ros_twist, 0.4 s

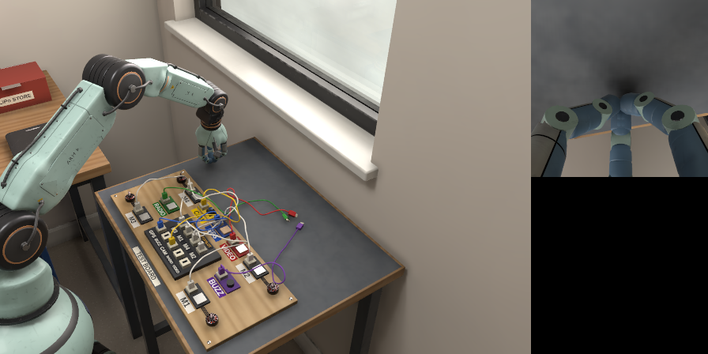R 627 56 27, 15 19 -97, -37 92 12, 0, tips 0 -7 147, 8 4 147, -5 4 147. Base. Camera -310 -828 934, 64 46 -61, 59 -81 0

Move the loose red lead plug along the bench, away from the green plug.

twist: {linear: {x: -0.014, y: -0.018, z: -0.023}, angular: {x: 0.00, y: 0.00, z: 0.00}}
gripper: {position: 0.000}
thumb: {thumb_x: 0.000, thumb_y: -0.001, thumb_z: -0.002}
index: {index_x: 0.000, index_y: 0.000, index_z: 0.000}
middle: {middle_x: 0.000, middle_y: 0.000, middle_z: 0.000}
cmd_vel: {linear: {x: 0.000, y: 0.000}, angular: {z: 0.000}}
